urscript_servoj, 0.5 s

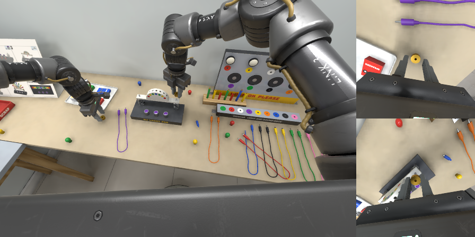R joints 104 -6 -125 72 -58 24 -149, 577 -17 143, 0 1 -100, -65 -76 0, 25. L joints 93 40 -126 86 -56 4 45, 544 380 31, 0 0 -100, -100 2 0, 37. Torso joints 760. Base. Camera 120 -3 642, 54 -2 -84, -4 -100 0
servoj([1.8212, -0.1026, -2.1841, 1.2641, -1.0146, 0.4236, -2.5945]) # right
rq_move(197) # right
servoj([1.6240, 0.7025, -2.2004, 1.4993, -0.9799, 0.0758, 0.7892]) # left
rq_move(168) # left
set_torso([0.760])
set_base([0.000, 0.000, 0.0000])

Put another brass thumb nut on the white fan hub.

rq_move(255) # right
servoj([1.5862, 0.6943, -2.1985, 1.4666, -0.9528, 0.0735, 0.7729]) # left
rq_move(254) # left
set_base([0.000, 0.000, 0.0001])
